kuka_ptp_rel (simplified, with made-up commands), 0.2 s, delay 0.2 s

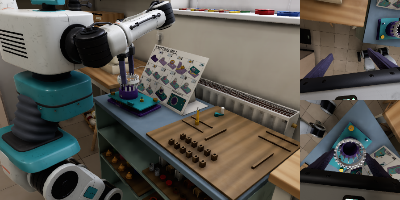R joints 104 6 -106 86 -77 80 -37, 449 8 863, 3 -6 -100, 91 40 0, 111. L joints -22 128 32 108 125 -83 34, 399 324 1007, 0 0 -100, 0 -100 0, 128. Torso joints 286. Base. Camera -358 -750 1236, 73 55 -41, 61 -79 1

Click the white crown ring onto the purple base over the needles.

R: PTP_REL {A1 -0.06, A2 0.01, A3 -0.06, A4 0.01, A5 -0.05, A6 -0.08, A7 0.00}
R: GRIP(96.0)
